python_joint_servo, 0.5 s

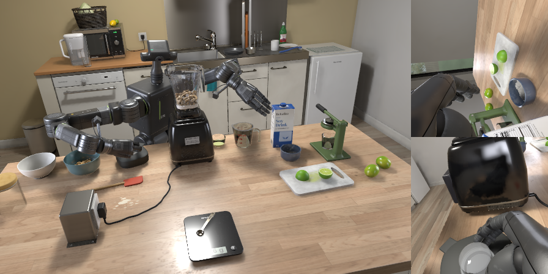R joints 94 119 -83 113 152 -87 -22, 211 -383 968, -42 64 -64, 84 55 0, 43, tips 15 19 124, 23 77 125, 6 78 126, -10 41 57, -21 40 52. L joints 121 8 -88 74 57 -76 6, 656 -4 1104, 54 51 -67, -69 73 0, 96, tips 16 12 123, 21 -104 125, 4 -106 126, -13 -107 122, -27 -102 104. Torso joints 187. Camera 1213 -1174 1628, -53 72 -45, 82 57 -5
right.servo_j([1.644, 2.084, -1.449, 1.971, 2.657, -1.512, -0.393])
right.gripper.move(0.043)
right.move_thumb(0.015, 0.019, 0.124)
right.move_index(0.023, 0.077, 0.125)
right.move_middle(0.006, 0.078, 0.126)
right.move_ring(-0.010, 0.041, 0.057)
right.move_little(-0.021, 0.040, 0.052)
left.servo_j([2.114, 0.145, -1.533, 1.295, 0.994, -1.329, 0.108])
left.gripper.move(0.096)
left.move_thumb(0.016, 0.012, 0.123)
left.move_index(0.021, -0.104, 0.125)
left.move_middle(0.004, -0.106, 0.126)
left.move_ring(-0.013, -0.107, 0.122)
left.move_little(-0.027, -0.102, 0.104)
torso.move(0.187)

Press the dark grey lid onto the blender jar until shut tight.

right.servo_j([1.640, 1.924, -1.173, 1.853, 2.710, -1.592, -0.140])
right.gripper.move(0.028)
right.move_thumb(0.018, 0.057, 0.111)
right.move_index(0.021, 0.056, 0.120)
right.move_middle(0.005, 0.056, 0.119)
right.move_ring(-0.010, 0.044, 0.056)
right.move_little(-0.021, 0.041, 0.051)
left.move_thumb(0.016, 0.011, 0.124)
left.move_index(0.021, -0.106, 0.125)
left.move_little(-0.028, -0.105, 0.102)
